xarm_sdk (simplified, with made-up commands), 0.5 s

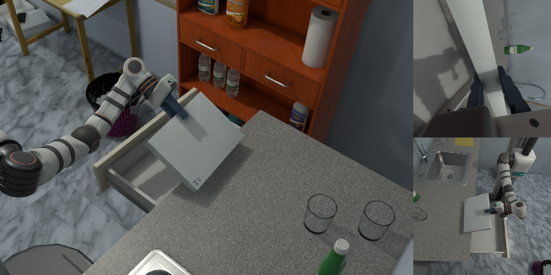R 542 -289 1023, 1 -88 -48, 4 -48 87, 29. Camera -204 -977 2035, 54 42 -73, 63 -78 2
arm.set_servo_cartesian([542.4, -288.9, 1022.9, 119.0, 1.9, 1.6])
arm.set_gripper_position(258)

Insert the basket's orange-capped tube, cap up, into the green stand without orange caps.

arm.set_servo_cartesian([588.0, -198.8, 1042.5, 132.5, 2.2, 11.8])
arm.set_gripper_position(226)
